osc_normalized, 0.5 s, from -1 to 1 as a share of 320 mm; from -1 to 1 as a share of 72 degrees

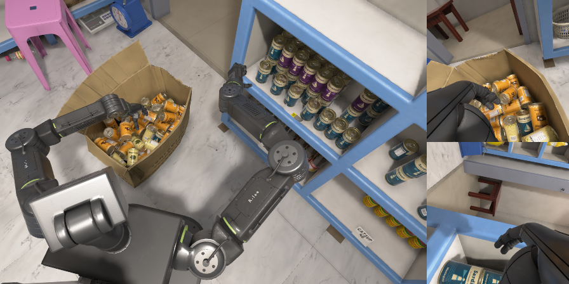R 711 -210 605, 62 -60 -50, 75 64 17, 63, tips 13 2 105, 20 77 105, 5 77 106, -8 33 55, -18 33 50. L 539 180 391, -16 -20 -97, -99 3 16, 71, tips 13 3 105, 20 -81 105, 5 -82 105, -8 -33 56, -18 -32 51. Base. Camera 20 -187 1364, 46 4 -89, 22 -97 7

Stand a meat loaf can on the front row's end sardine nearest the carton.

[0.000, 0.000, 0.000, 0.000, 0.000, 0.000, -0.56, 0.000, 0.000, 0.000, 0.000, 0.000, 0.000, 0.000, 0.000, 0.000, 0.000, 0.000, 0.000, 0.000, 0.000, 0.000, -0.003, -0.001, -0.259, 0.003, -0.006, 0.000, -0.61, 0.000, 0.000, 0.001, 0.000, 0.009, 0.000, 0.000, 0.001, 0.000, 0.000, 0.000, -0.003, -0.001, 0.000, -0.003, 0.000, 0.000, 0.000]
